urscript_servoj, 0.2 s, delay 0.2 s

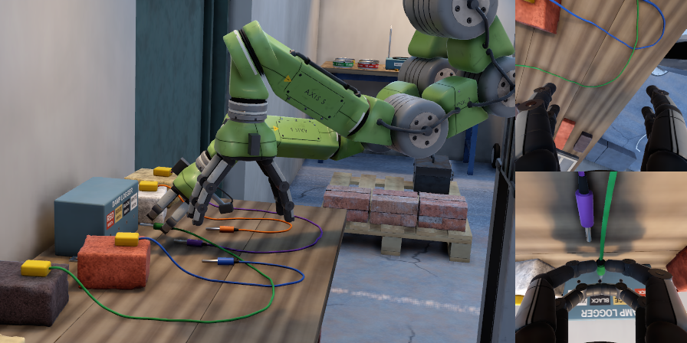R joints -38 2 42 53 133 78 110, 601 85 46, 64 0 -77, 0 100 0, 8, tips 18 -12 130, 18 12 130, -18 5 130, -18 -5 130. L joints 30 -37 92 64 107 164 105, 384 365 166, 3 -1 -100, -88 -47 -2, 126, tips 18 74 147, 18 -74 147, -18 -74 147, -18 74 147. Torso joints 736. Base. Camera 169 1551 516, 16 -96 -23, -98 -17 4
servoj([-0.6641, 0.0349, 0.7338, 0.9253, 2.3145, 1.3588, 1.9190]) # right
rq_move(239) # right
set_thumb([0.018, -0.012, 0.130]) # right
set_index([0.018, 0.012, 0.130]) # right
set_middle([-0.018, 0.005, 0.130]) # right
set_ring([-0.018, -0.005, 0.130]) # right
servoj([0.5214, -0.6536, 1.6119, 1.1214, 1.8705, 2.8611, 1.8271]) # left
rq_move(0) # left
set_thumb([0.018, 0.074, 0.147]) # left
set_index([0.018, -0.074, 0.147]) # left
set_middle([-0.018, -0.074, 0.147]) # left
set_ring([-0.018, 0.074, 0.147]) # left
set_torso([0.736])
set_base([0.000, 0.000, 0.0000])

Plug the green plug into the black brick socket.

servoj([-0.6565, 0.0366, 0.7350, 0.9246, 2.3130, 1.3627, 1.9147]) # right
rq_move(255) # right
set_thumb([0.018, 0.000, 0.122]) # right
set_index([0.018, -0.008, 0.117]) # right
set_middle([-0.018, -0.014, 0.117]) # right
set_ring([-0.018, 0.014, 0.116]) # right
servoj([0.5219, -0.6546, 1.6124, 1.1219, 1.8704, 2.8610, 1.8268]) # left
